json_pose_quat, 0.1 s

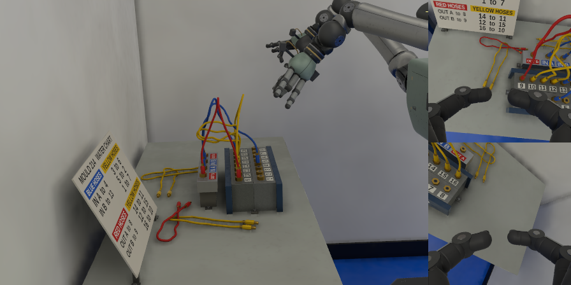R 571 -291 404, 71 -5 -70, 42 -77 48, 17, tips 0 -18 129, 23 103 129, 0 16 130, -23 103 129. L 673 258 404, 71 0 -71, 0 -100 1, 17, tips 0 18 129, 23 -103 129, 0 -16 131, -23 -101 131. Base. Camera 862 1731 726, 0 -95 -30, -100 2 -5
{"right": {"position": [0.571, -0.291, 0.404], "rotation": [0.152, 0.872, 0.302, 0.353], "gripper": 0.017, "thumb": [0.000, -0.018, 0.129], "index": [0.023, 0.103, 0.129], "middle": [0.000, 0.016, 0.130], "ring": [-0.023, 0.103, 0.129]}, "left": {"position": [0.673, 0.258, 0.404], "rotation": [0.002, 0.924, 0.003, 0.382], "gripper": 0.017, "thumb": [0.000, 0.018, 0.129], "index": [0.023, -0.103, 0.129], "middle": [0.000, -0.016, 0.131], "ring": [-0.023, -0.101, 0.131]}, "base": [0.000, 0.000, 0.000]}

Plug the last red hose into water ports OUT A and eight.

{"right": {"position": [0.574, -0.291, 0.402], "rotation": [0.151, 0.873, 0.302, 0.352], "thumb": [0.000, -0.019, 0.129], "index": [0.023, 0.102, 0.129], "ring": [-0.023, 0.102, 0.130]}, "left": {"position": [0.676, 0.258, 0.402], "rotation": [0.002, 0.924, 0.003, 0.381], "gripper": 0.018, "index": [0.023, -0.102, 0.130], "ring": [-0.023, -0.103, 0.128]}, "base": [0.029, -0.001, 0.037]}
